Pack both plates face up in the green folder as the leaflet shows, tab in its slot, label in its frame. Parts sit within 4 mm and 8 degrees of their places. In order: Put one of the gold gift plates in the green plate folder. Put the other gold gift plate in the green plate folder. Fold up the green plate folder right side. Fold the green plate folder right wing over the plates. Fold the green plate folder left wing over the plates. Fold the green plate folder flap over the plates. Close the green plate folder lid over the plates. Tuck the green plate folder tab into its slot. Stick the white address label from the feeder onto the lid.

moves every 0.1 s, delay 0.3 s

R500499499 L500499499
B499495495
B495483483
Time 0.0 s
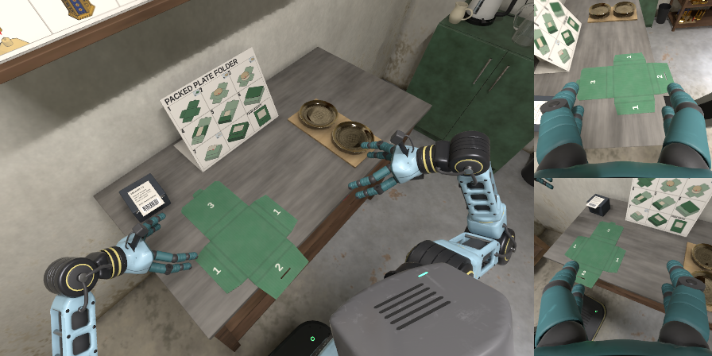C556 R558648358430564530539499592111t519434631i519566631m481566631r481434631e635675321 L442667320555563555567505426112t519566631i519434631m481434631r481566631e425667223

R503500500 B491468468
L507498502 B487457457
B486453454
B487457458
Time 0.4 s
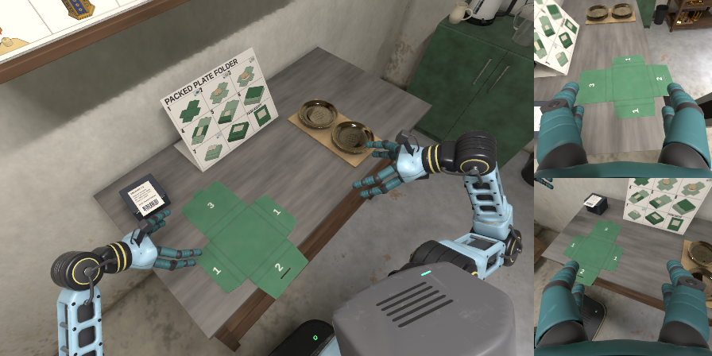C556 R560648358431565532541499591111t519434631i519566631m481566631r481434631e639675320 L444667322557562554566505425112t519566631i519434631m481434631r481566631e428667226

B490468469
B495484484
hold
hold
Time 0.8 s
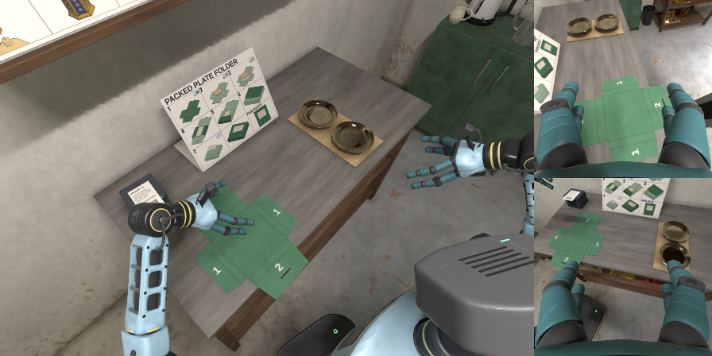C556 R599649364435564540553500585111t519434631i519566631m481566631r481434631e665675315 L478666344563563546555505417112t519566631i519434631m481434631r481566631e444667248

hold
hold
hold
hold
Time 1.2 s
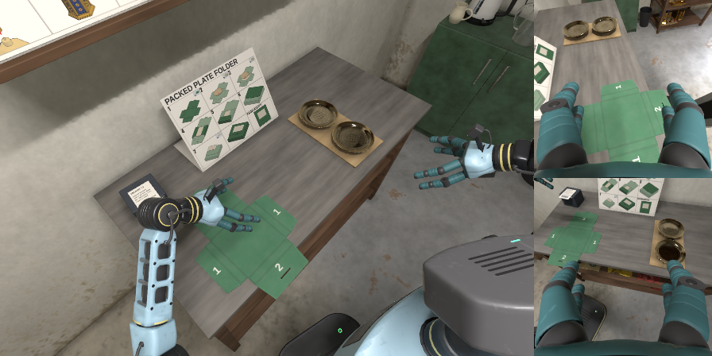C556 R600648363436565542554499584111t519434631i519566631m481566631r481434631e671675314 L479667345564563545554505416112t519566631i519434631m481434631r481566631e448667252

hold
hold
R499501499 L499501499
R501508499e500508500 L501507499e500508500
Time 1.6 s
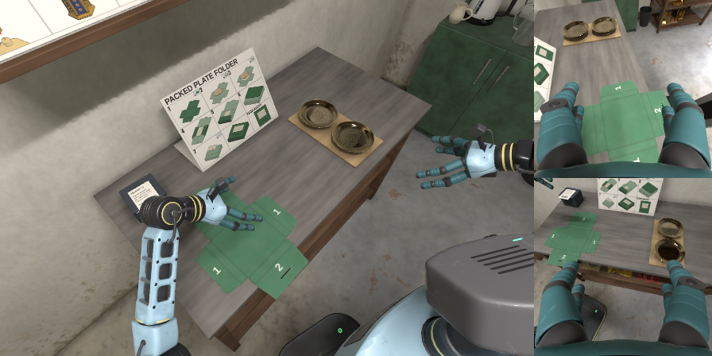C556 R601648364436564542554499584111t519434631i519566631m481566631r481434631e671675314 L481667345564563545554505416112t519566631i519434631m481434631r481566631e448667252

R501517499e500517500 L501516499e500517500
R501526498e500526499 L501526499e500526500
R500530499e500530499 L500530499e500530500
R500529499e500530500 L500530499e500530500
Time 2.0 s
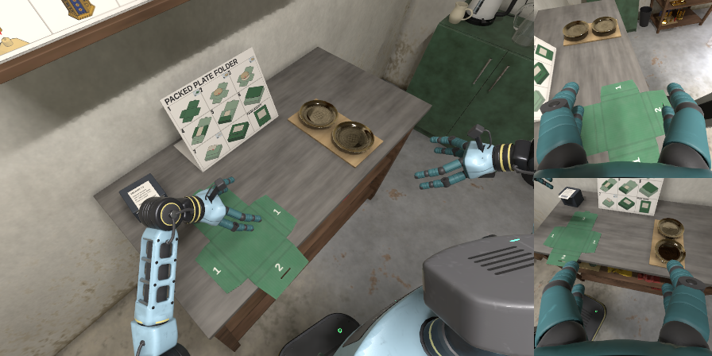C556 R601650364436564542554499584111t519434631i519566631m481566631r481434631e671676314 L480668345564563545554505416112t519566631i519434631m481434631r481566631e448667252

R500523499e501524503 L500524498e500526501
R500514498
hold
L500502499
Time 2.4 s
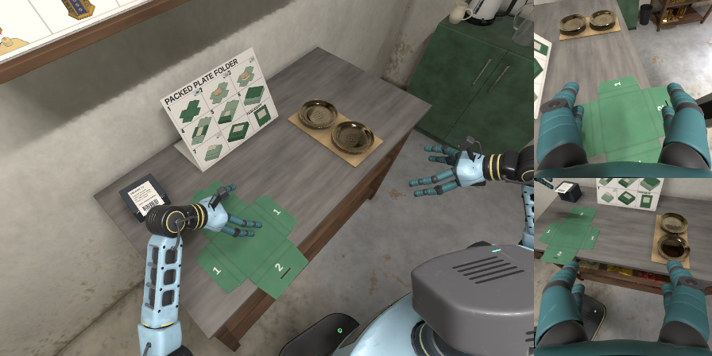C556 R601659364436564542554499584111t519434631i519566631m481566631r481434631e671684313 L480677345564563545554505416112t519566631i519434631m481434631r481566631e448676252

hold
hold
hold
hold
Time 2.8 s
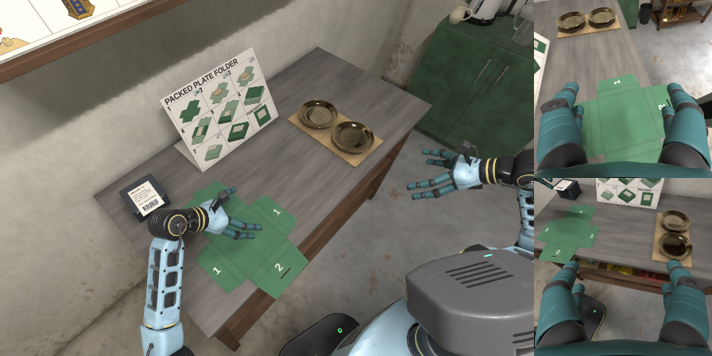C556 R601661364436564542554499584111t519434631i519566631m481566631r481434631e671688314 L480680345564563545554505416112t519566631i519434631m481434631r481566631e448680252

R502507512495504504500t500506500i500494500m500494500r500506500 L499500495498493497500
R504514524490509507500t500512500i500488500m500488500r500512500 L497500491496487494500
R506520535485513510500t500512500 L495500488494481491500
R506521538483515511500t500511500i500489500m500489500r500511500 L494500487494479490500
R506522540483515512500t500511500i500489500m500489500r500511500 L494500487494478489500
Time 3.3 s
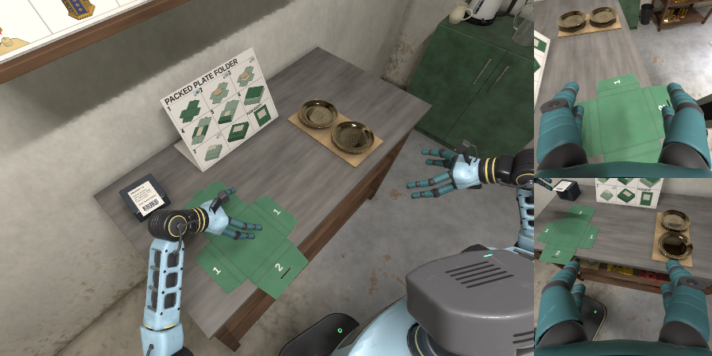C556 R601662365435564541555502583108t519438631i519563631m481563631r481437631e671688314 L480680345563562546557504418112t519566631i519434631m481434631r481566631e448680252

R506523540483515512500t500511500i500489500m500489500r500511500 L494501487494478489500
R506523541483516512500t500511500i500489500m500489500r500511500 L494501487493478489500
R507523540483516512500t500511500i500489500m500489500r500510500 L494501487493478489500
R507523540483516512500t500511500i500489500m500489500r500511500 L495500487493478489500
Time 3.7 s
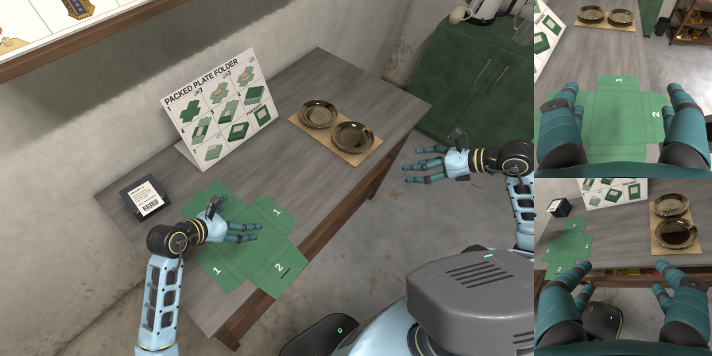C556 R603669377433563539565524572079t519453631i519549632m481549632r481451632e671688313 L478680341558560556574492433112t519566631i519434631m481434631r481566631e446680243

R507523540483516512500t500512500i500489500m500489500r500511500 L495500487494478489500
R506522541483516512500t500512499i500489499m500489499r500511499 L495500487494479489500
R506522541483516512500t500511499i500488499m500488499r500512499e502488512 L494501487494479489500
R506522541484516511500t500506500i500489500m500489500r500512500 L494500487494479489500
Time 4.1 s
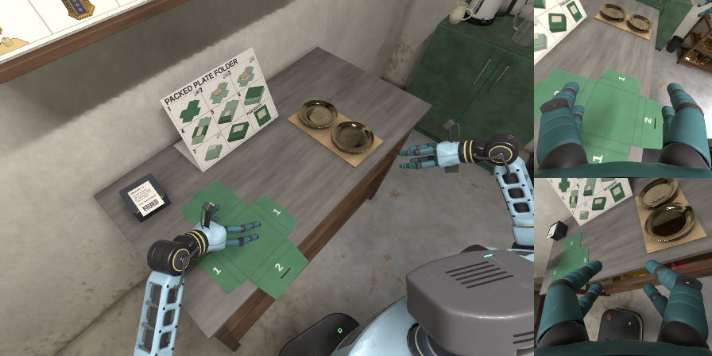C556 R605676390431562538571545555053t519467632i519536632m481536632r481464632e672687314 L476680338550558565586478454112t519566631i519434631m481434631r481566631e445678233

R507523540484516511500t500504500i500495500m500495500r500505500 L494500487493478489500
R507522540483516512500i500495500m500495500r500505500 L495500487493478490500
R506522540483516512500t500504499i500495499m500495499r500504499 L495500487493478490500
R506522541483516512500t500501500i500499500m500499500r500501500 L495500488494478490500
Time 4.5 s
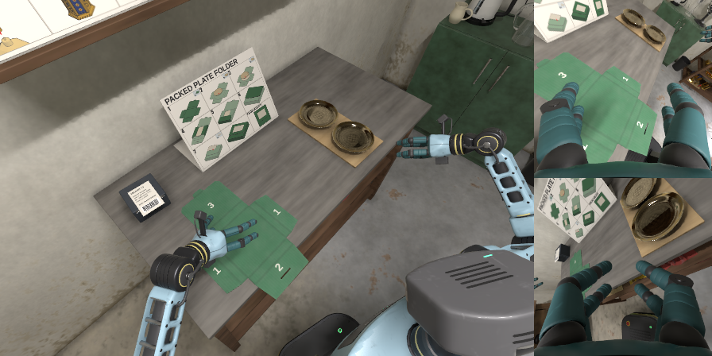C556 R607683403430560538571563533028t519479631i519523631m481523631r481477631e672684318 L474681335540557571591465477112t519566631i519434631m481434631r481566631e445674224

R506522541483516512500t500499500i500499500m500499500r500501500 L494500488494478489500
R506522541483516512500 L494500488494478489500
R506521540484515511500 L494500487494479489500
R506518535486514510500 L495500489494482491500
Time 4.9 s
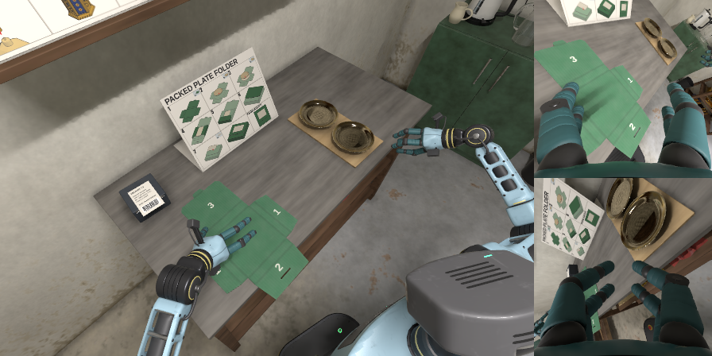C556 R609691416428558538565576509022t519481631i519520631m481520631r481480631e672679324 L472681331529559576589454502112t519566631i519434631m481434631r481566631e446667216

R505515529489512508500 L496500491495485493500
R510512524491511507500e493481516 L497500492496487494500
R508510521492510505500e489504514 L497500492496487494500
R505506515e489515511 L496500491496485493500
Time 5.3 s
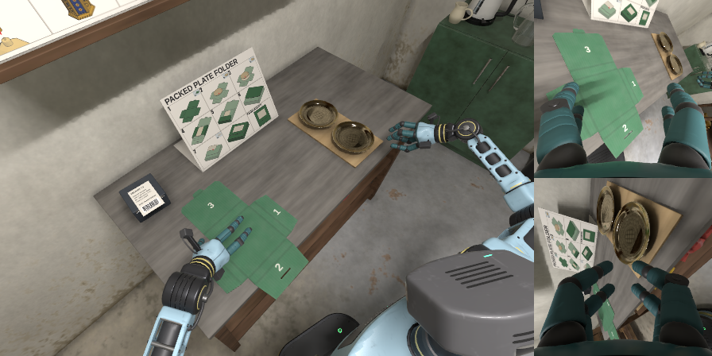C556 R610697428426555539555583486024t519480631i519520631m481520631r481480631e670671332 L470681328519561577580445524112t519566631i519434631m481434631r481566631e447660211

R500503508497504502500e492515506 L495500489494482491500
L495500489494480490500
L494500488493478490500
L494500488494478490500
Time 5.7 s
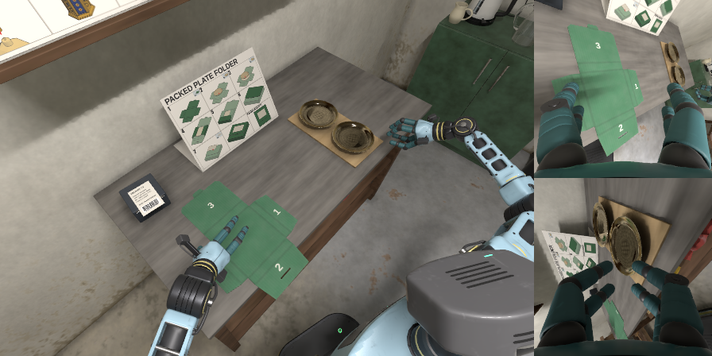C556 R612701434427554541548584474024t519480631i519520631m481520631r481480631e667669336 L468681326511564576571441539112t519566631i519434631m481434631r481566631e447657209

L494499488493478490500
L494500488493478490500
L494500488493478489500
L494500488494478489500
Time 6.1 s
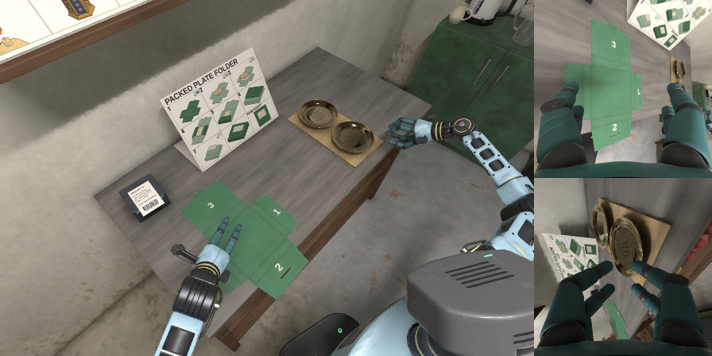C556 R612701435427554541547584473024t519480631i519520631m481520631r481480631e666671337 L466681322501569573553438558112t519566631i519434631m481434631r481566631e448656209

L494500487494478489500
L494500487493478490500
L494500488493478490500
L493500488493478490500
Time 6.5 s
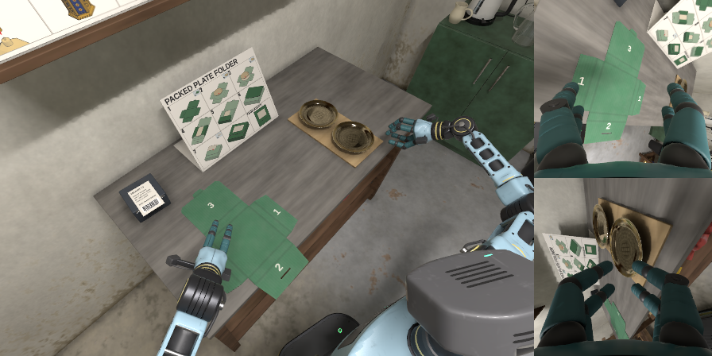C556 R612701435427554541547584473024t519480631i519520631m481520631r481480631e666671337 L464681319493574567530438572112t519566631i519434631m481434631r481566631e447658210

L493500489493478490500
L494500488493478490500
L494500488493478489500
L494500488493478489500
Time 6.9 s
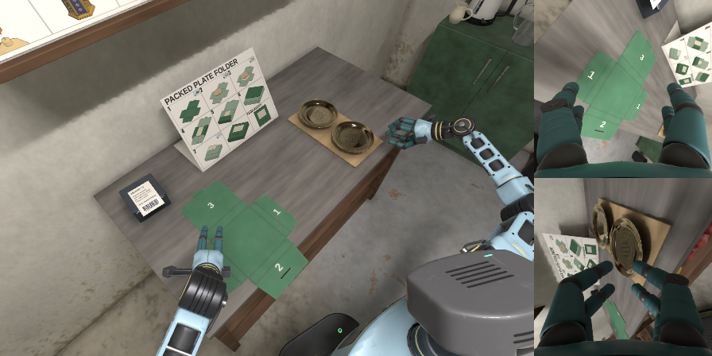C556 R612701435427554541547584473024t519480631i519520631m481520631r481480631e666671337 L462682315487580559505442581112t519566631i519434631m481434631r481566631e446661214

L494500489493479490500
L496500492495485493500
hold
L499500497
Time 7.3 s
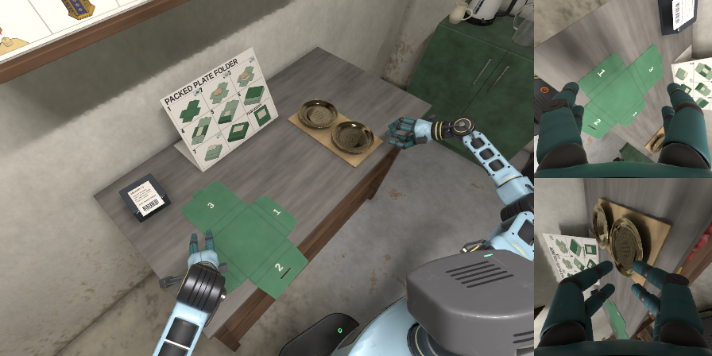C556 R612701435427554541547584473024t519480631i519520631m481520631r481480631e666671337 L460682312484586549478449583112t519566631i519434631m481434631r481566631e445665218

hold
hold
hold
hold
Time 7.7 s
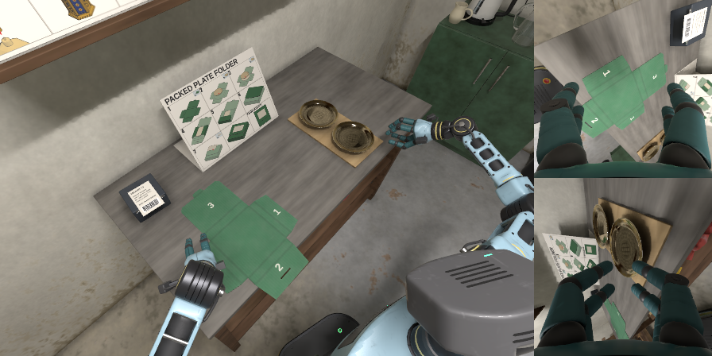C556 R612701435427554541547584473024t519480631i519520631m481520631r481480631e666671337 L459682310483588544467453582112t519566631i519434631m481434631r481566631e444666221

R500498498
R500498497 L500500498
hold
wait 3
R496512501
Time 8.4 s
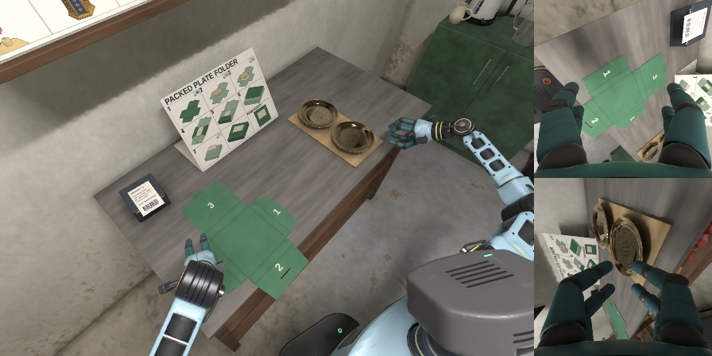C556 R612701435427554541547584473024t519480631i519520631m481520631r481480631e666671337 L459682310483588544467453582112t519566631i519434631m481434631r481566631e444666221

R491524503
R486535505
R484537506
R483535507
R483531507
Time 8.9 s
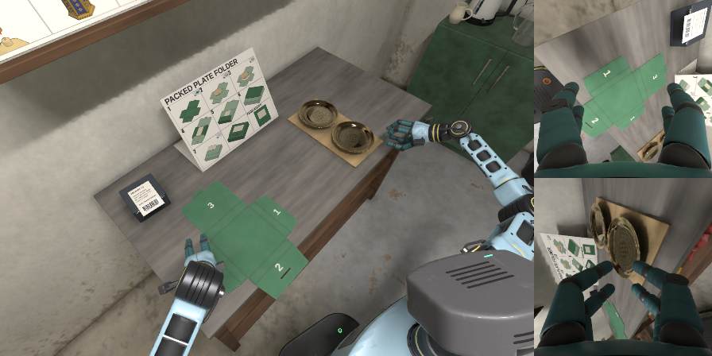C556 R611705435427554541547584473024t519480631i519520631m481520631r481480631e666673337 L459682310483588544467453582112t519566631i519434631m481434631r481566631e444666221

R483525507
R483520507
R484515507
R485512507
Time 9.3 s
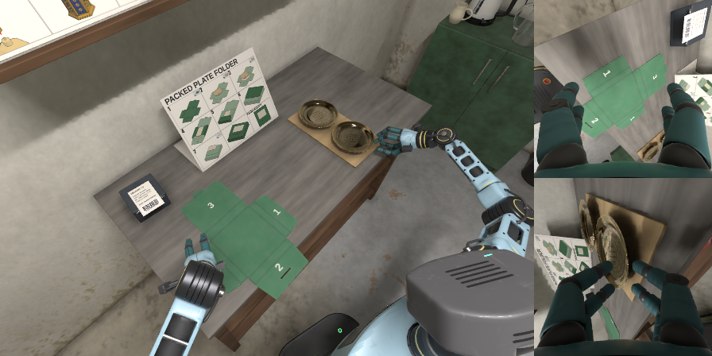C556 R605716438427554541547584473024t519480631i519520631m481520631r481480631e660680340 L459682310483588544468453582112t519566631i519434631m481434631r481566631e444666221

R489508504
hold
hold
Rm500501500
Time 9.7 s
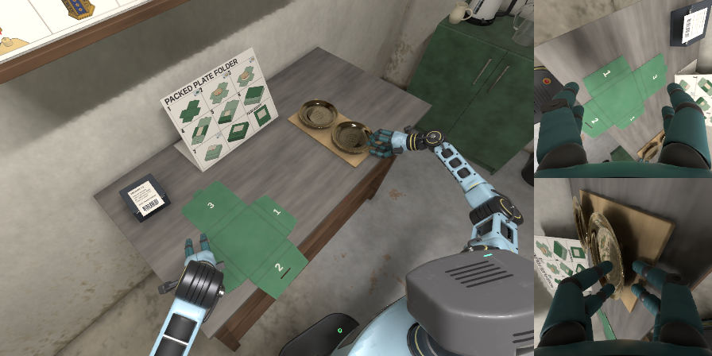C556 R600721441427554541547584473024t519480631i519520631m481520631r481480631e655685342 L459682310483588544467453582112t519566631i519434631m481434631r481566631e444666221

R499500500500499500500i500502500
hold
Ri500503501m500502501
R500500499500500500500
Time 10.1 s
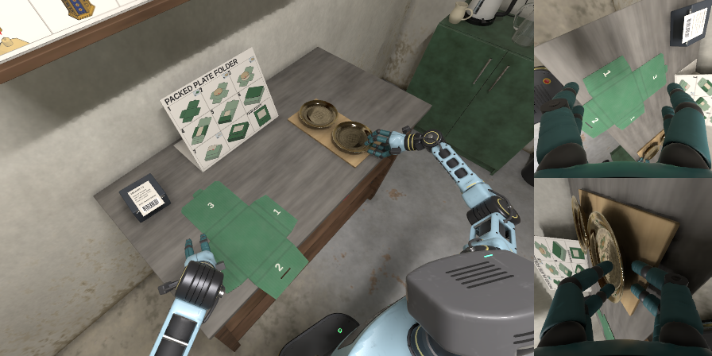C556 R600722441427554541547584473023t519480631i519519631m481519631r481480631e654685343 L459682310483588544468453582112t519566631i519434631m481434631r481566631e444666221

Rt500504500i500497501m500497501r500505500 L500499499
Ri500496500m500496500
Rt500504500i500495500m500495500r500505500
Rt500504500i500495500m500494500r500505500
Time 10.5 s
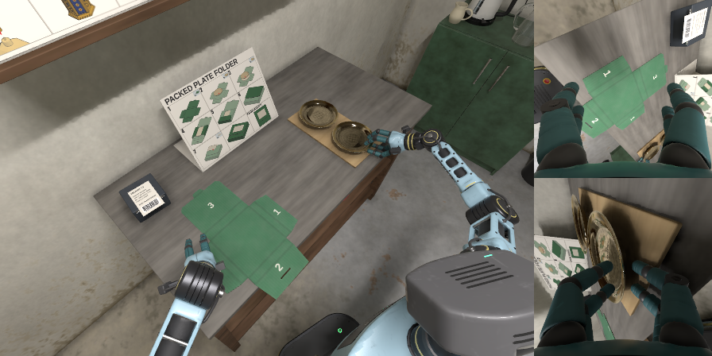C556 R599722441427555541548584474023t519480631i519519631m481519631r481480631e653685344 L459682310483588544467453582112t519566631i519434631m481434631r481566631e444666221

Rt500504500i500495500m500495500r500505500
Rt500504500i500495500m500495500r500505500
Rt500504500i500495500m500495500r500505500
Rt500504500i500495500m500495500r500499500
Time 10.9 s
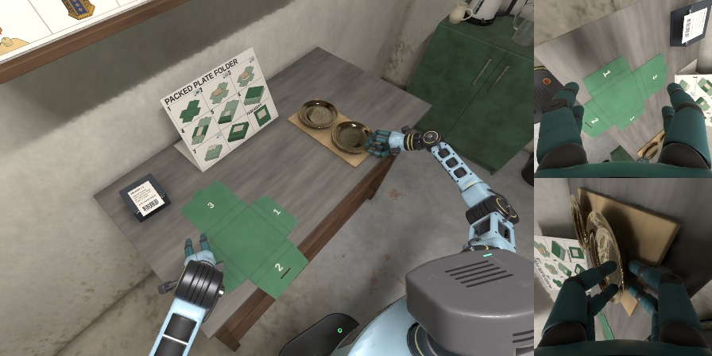C556 R599722441427555541548584473012t519485631i519514631m481513631r481486631e653685344 L459682310483588544467453582112t519566631i519434631m481434631r481566631e444666221

Rt500504500i500495500m500495500r500499500
Rt500501500i500497500m500497500r500502499
Rt500507496i500489494m500489494r500515494
Rt500515492i500479487m500478487r500526487
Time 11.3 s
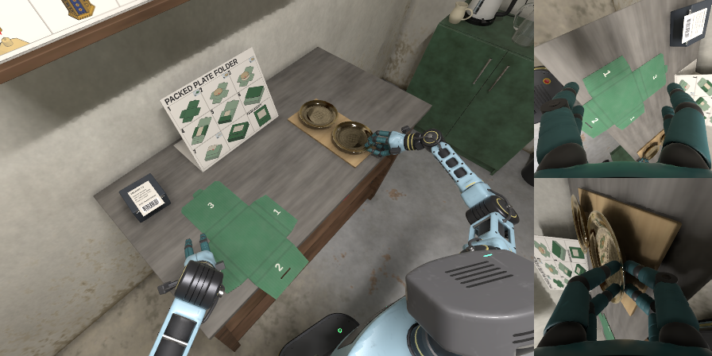C556 R599722441427555541548584473002t519489631i519508631m481508631r481488632e653685344 L459682310483588544467453582112t519566631i519434631m481434631r481566631e444666221

Rt500520489i500472480m500472480r500532480
hold
Rt500518490r500530481
hold
hold
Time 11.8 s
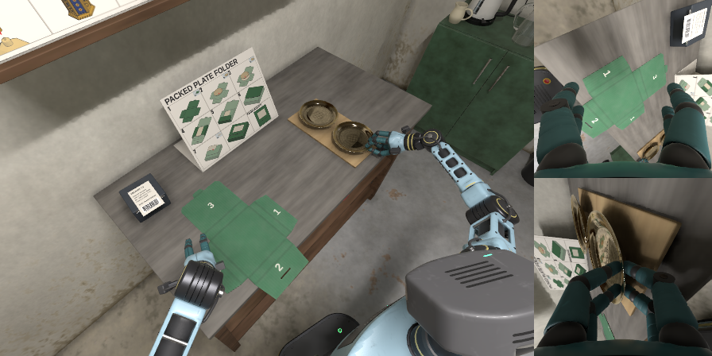C556 R599722441427555541548584473000t518492630i519504630m481504630r481491630e653685344 L459682310483588544467453582112t519566631i519434631m481434631r481566631e444666221

hold
hold
R501499499
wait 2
R501488499503500505500
R500477497506500510500
R490472488506498510500
R478474477504495508500
R464481465502492504500
R455488456501490503500
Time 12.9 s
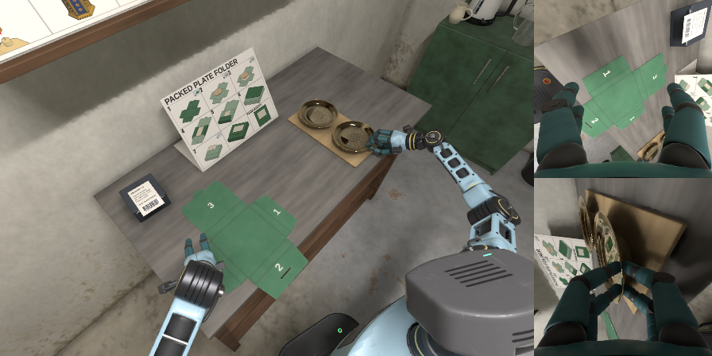C556 R599720441425551542545586475000t518492630i519504629m481504630r481492630e654686343 L459682310483588544467453582112t519566631i519434631m481434631r481566631e444666221

R449493450501489501500i500474482r500530480
R447496448500489501500
R446497447500488501500
R446497447500488501500
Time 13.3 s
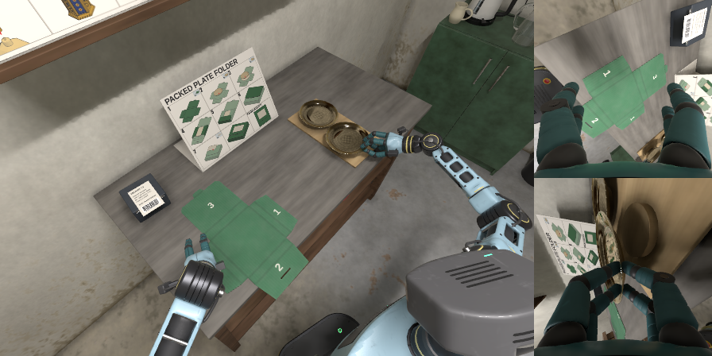C556 R588713431419545538541589481000t518492630i519504629m481504630r481492631e659684339 L459682310483588544467453582112t519566631i519434631m481434631r481566631e444666221

R446497447500488501500
R447497447500488501500
R447497448500488501500
R448498448500489501500
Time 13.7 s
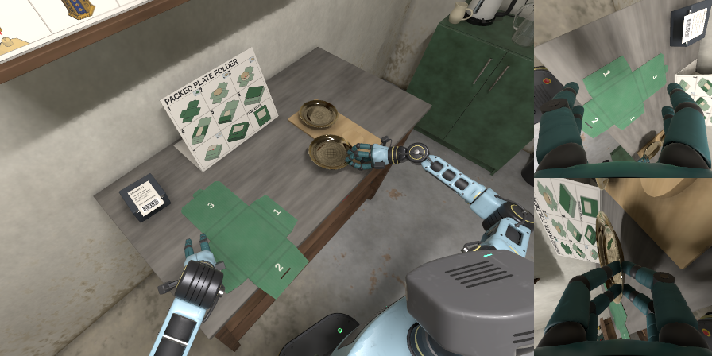C556 R571712415415545528542590486000t518492630i519504629m481504630r481492630e661683337 L459682310483588544467453582112t519566631i519434631m481434631r481566631e444666221

R449499450500489501500
R451500451500489501500
R452501453500489500500
R453503455500490500500
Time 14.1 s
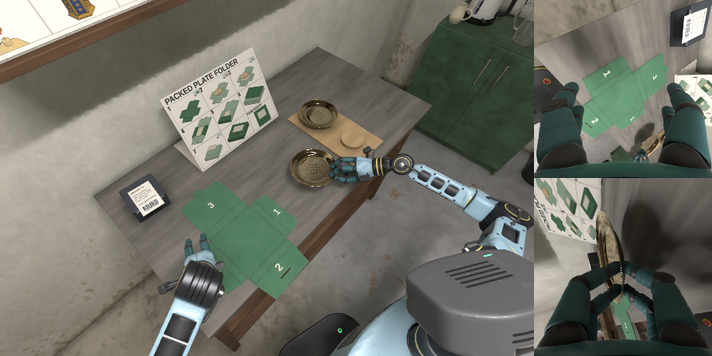C556 R554712399412544518543590491000t518492630i519504629m481504630r481492630e660684338 L459682310483588544467453582112t519566631i519434631m481434631r481566631e444666221

R454503456500490500500
R455504456500490501500
R455504456500490501500
R455504456500491501500
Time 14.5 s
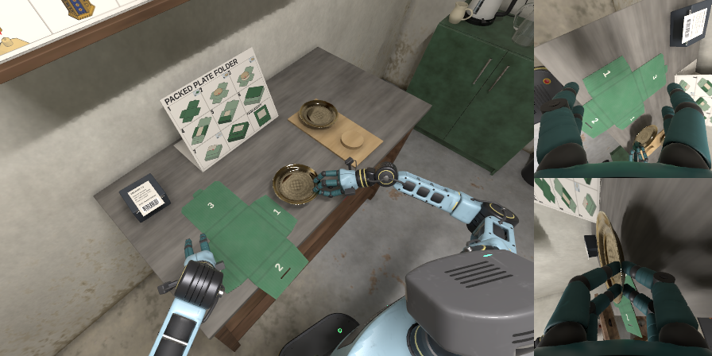C556 R539713385411545508544590496000t518492630i519504629m481504630r481492630e654689341 L459682310483588544467453582112t519566631i519434631m481434631r481566631e444666221

R455504457500491500500
R456504457500491500500
R456504457501490500500
R456504456500490501500i500475483m500474482r500530479
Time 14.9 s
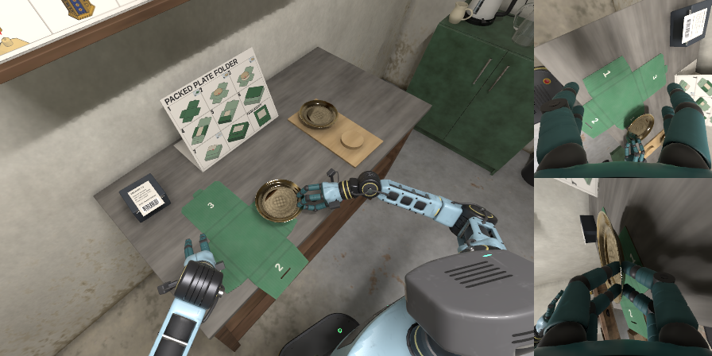C556 R524715372410544498544590500000t518492630i519504629m481504630r481492631e646695343 L459682310483588544467453582112t519566631i519434631m481434631r481566631e444666221

R455504456500490501500
R458504458500491500500
R469502469
hold
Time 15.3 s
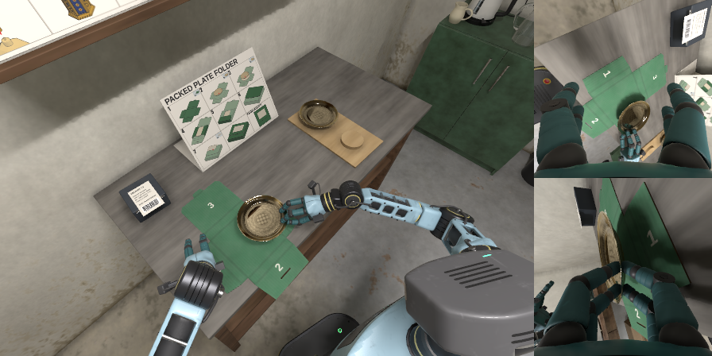C556 R510716359411544489544590505000t518492630i519504629m481504630r481492630e634701344 L459682310483588544467453582112t519566631i519434631m481434631r481566631e444666221

hold
hold
R501499499500500501500
hold
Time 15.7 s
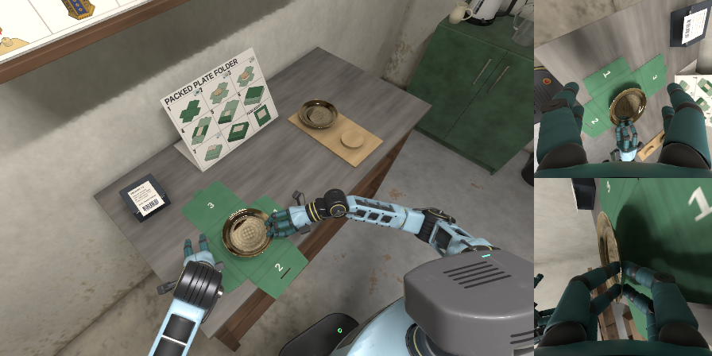C556 R500717350412545483544589508000t518492630i519504629m481504630r481492630e623705345 L458682310483588544467453582112t519566631i519434631m481434631r481566631e444666221

hold
R500505500500500499500 L508514516498506500500t500494500i500506500m500506500r500494500
R500510501501500497500 L515528532496513500500t500488500i500512500m500512500r500488500
R499515502501500496500 L522540547494518499500t500488500i500512500m500512500r500488500
R499517503501500495500 L525544552493521499500t500489500i500511500m500511500r500489500
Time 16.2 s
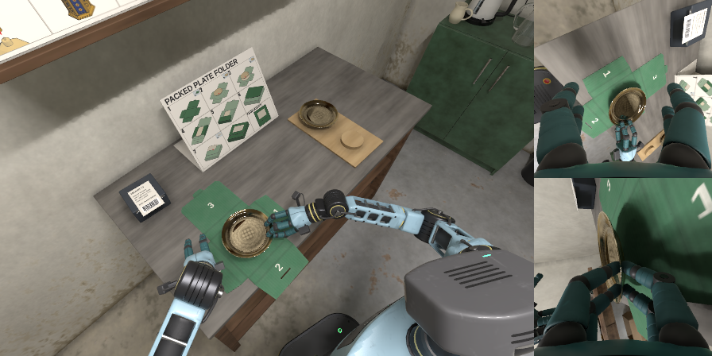C556 R500717349412544483544590508000t518492630i519504629m481504630r481492630e623705344 L458682310483588544467453582112t519566631i519434631m481434631r481566631e444666221

R499516501502500493500 L526545554493521500500t500489500i500511500m500511500r500489500
R500513500502500490500 L527545553493521500500t500489500i500511500m500511500r500489500
R500510499503499487500 L526545551494521500500t500489500i500511500m500511500r500489500
R500508500503500485500t501517491i499475484m499474482r499531479 L524544548495520500500t500489500i500511500m500511500r500489500
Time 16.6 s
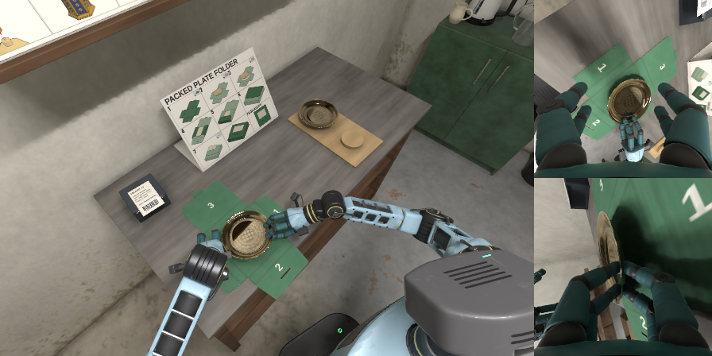C556 R499721350414548484547588509000t518492630i519504629m481504630r481492630e622705344 L463692322491591541480458589090t519553631i519447631m481446631r481554631e444675235

R500505500503500488500 L520542542496517500500t500489500i500511500m500511500r500489500
L517539534497514500500t500488500i500511500m500511500r500489500
L512536523498510500500t500488500i500512500m500512500r500488500
L508533514t500487500i500512500m500512500r500488500
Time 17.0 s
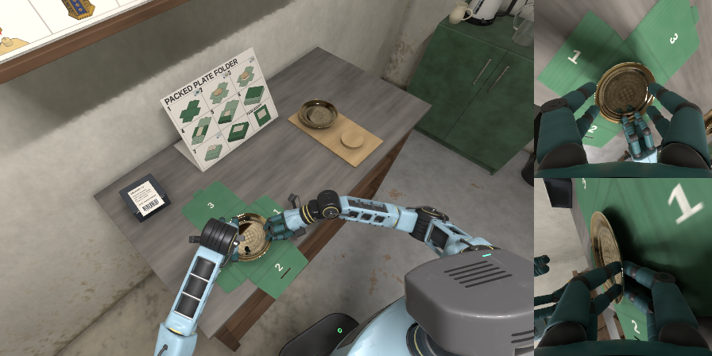C556 R499725350420558484557581511000t518492630i519504629m481504630r481492630e618704346 L472706338500594534501466594063t519539631i519459631m481459631r481541631e449683252

L505530507500503500500t500487500i500513500m500513500r500487500
L502527502t500487499i500513499m500513499r500487499
L501519500t500494499i500513499m500513499r500487499
L501511499t500496500i500506500m500506500r500494500
